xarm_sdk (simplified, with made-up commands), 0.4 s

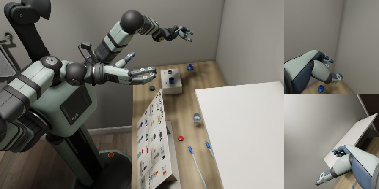R 428 85 1379, 39 92 -2, 91 -39 -11, 81, tips 13 -10 103, 18 89 104, 3 90 105, -11 90 102. L 380 663 1135, 80 28 -53, 25 -96 -13, 27, tips 13 -12 104, 13 -66 105, 5 -37 63, -9 -34 56. Base. Camera 717 -341 1755, -42 57 -70, 87 48 -12
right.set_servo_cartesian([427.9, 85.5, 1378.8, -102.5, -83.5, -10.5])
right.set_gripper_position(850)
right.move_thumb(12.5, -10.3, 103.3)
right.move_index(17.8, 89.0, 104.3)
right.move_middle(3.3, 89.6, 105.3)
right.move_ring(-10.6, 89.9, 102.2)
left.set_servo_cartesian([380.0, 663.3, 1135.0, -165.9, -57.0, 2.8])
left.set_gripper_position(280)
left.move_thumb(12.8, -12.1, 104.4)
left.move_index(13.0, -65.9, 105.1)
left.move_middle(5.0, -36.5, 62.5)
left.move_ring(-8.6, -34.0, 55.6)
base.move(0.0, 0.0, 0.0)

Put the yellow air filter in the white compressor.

right.set_servo_cartesian([427.3, 85.3, 1379.2, -101.7, -83.6, -11.3])
left.set_servo_cartesian([440.7, 652.3, 1038.0, -170.0, -41.2, -10.3])
left.set_gripper_position(296)
left.move_thumb(12.8, -11.1, 104.4)
left.move_index(13.0, -66.9, 105.1)
left.move_middle(5.0, -36.5, 62.0)
left.move_ring(-8.6, -33.9, 56.0)
